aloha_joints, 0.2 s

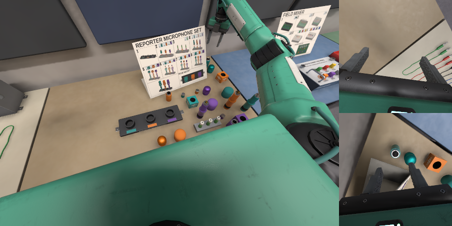R joints 79 41 -56 48 -114 104 52, 744 -506 172, 0 0 -100, -76 -64 0, 55. L joints 94 80 -69 113 -79 113 -107, 448 459 298, -1 0 -100, -60 80 1, 110. Torso joints 591. Base. Camera 119 -20 566, 48 -15 -86, -30 -95 0
[1.645, 1.397, -1.213, 1.978, -1.375, 1.968, -1.870, 1.00, 1.381, 0.717, -0.983, 0.846, -1.996, 1.811, 0.905, 0.50, 0.591, 0.000, 0.000, 0.000]

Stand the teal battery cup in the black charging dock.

[1.645, 1.397, -1.212, 1.978, -1.375, 1.968, -1.870, 1.00, 1.340, 0.719, -0.985, 0.849, -1.994, 1.769, 0.907, 0.50, 0.591, 0.000, 0.000, 0.000]
